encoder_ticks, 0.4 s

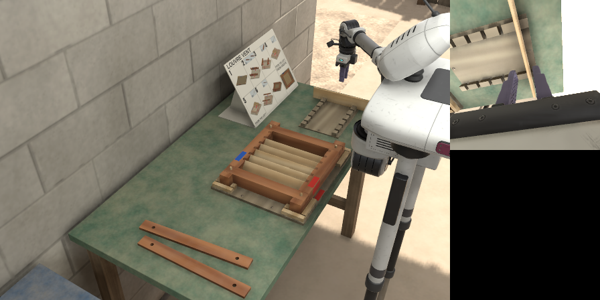R joints 88 106 -95 51 -74 96 -37, 550 -586 144, 0 0 -100, 0 -100 0, 27. Torso joints 562. Base. Camera -38 1237 1171, 45 -66 -60, -84 -53 -4
3053,3256,966,2630,1206,3144,1630,27,562,0,0,2048

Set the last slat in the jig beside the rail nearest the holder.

3067,3229,954,2668,1191,3107,1645,27,562,0,0,2048
